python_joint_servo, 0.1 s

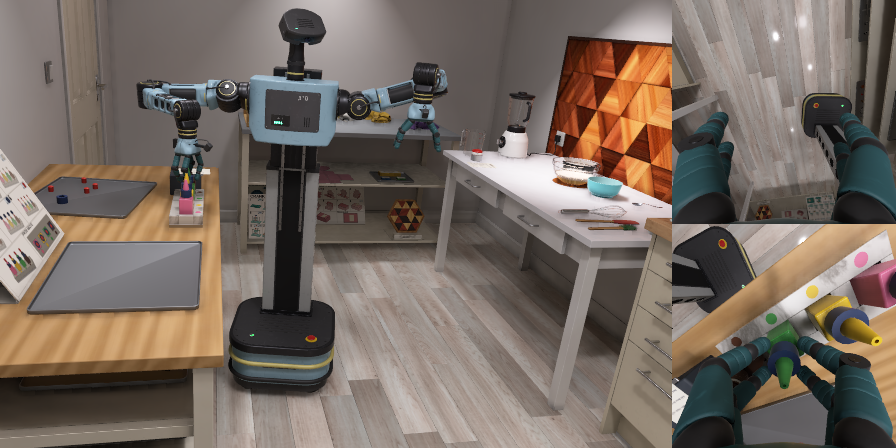R joints 40 87 -43 132 87 -89 65, 349 -318 953, 0 0 -100, 93 -36 0, 27, tips 18 -22 131, 19 22 131, -19 22 131, -19 -22 131. L joints 0 108 15 105 112 -99 110, 388 419 1123, 0 0 -100, 0 -100 0, 112, tips 19 66 131, 19 -66 131, -19 -66 131, -19 66 131. Torso joints 703. Base. Camera 2204 143 1482, -94 2 -33, 0 100 7
right.servo_j([0.701, 1.521, -0.751, 2.300, 1.510, -1.555, 1.129])
right.gripper.move(0.027)
right.move_thumb(0.018, -0.022, 0.131)
right.move_index(0.019, 0.022, 0.131)
right.move_middle(-0.019, 0.022, 0.131)
right.move_ring(-0.019, -0.022, 0.131)
left.servo_j([0.007, 1.891, 0.264, 1.837, 1.956, -1.735, 1.912])
left.gripper.move(0.112)
left.move_thumb(0.019, 0.066, 0.131)
left.move_index(0.019, -0.066, 0.131)
left.move_middle(-0.019, -0.066, 0.131)
left.move_ring(-0.019, 0.066, 0.131)
torso.move(0.703)
base.move(0.000, 0.000, 0.000)

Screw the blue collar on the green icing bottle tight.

right.servo_j([0.697, 1.517, -0.743, 2.297, 1.513, -1.562, 0.474])
right.move_thumb(0.018, -0.021, 0.131)
right.move_middle(-0.019, 0.021, 0.131)
